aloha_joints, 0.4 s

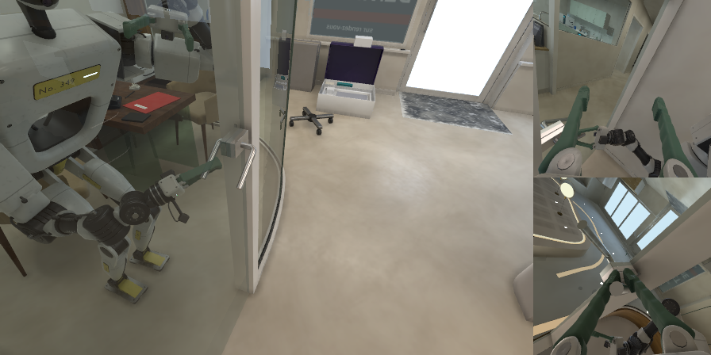R joints 39 -5 -4 109 -46 -6 -36, 626 1 980, 62 75 25, -37 55 -75, 6. L joints 109 34 -21 139 -71 -12 -45, 492 35 1296, 45 -89 -12, -86 -46 21, 124. Torso joints 342. Camera 957 -523 1422, -24 74 -63, 94 33 3
[1.902, 0.587, -0.367, 2.426, -1.244, -0.205, -0.785, 1.00, 0.686, -0.085, -0.061, 1.897, -0.810, -0.100, -0.631, 0.05, 0.342]

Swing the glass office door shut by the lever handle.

[1.910, 0.586, -0.369, 2.432, -1.247, -0.208, -0.774, 1.00, 0.639, -0.055, -0.061, 1.950, -0.847, -0.065, -0.590, 0.00, 0.342]
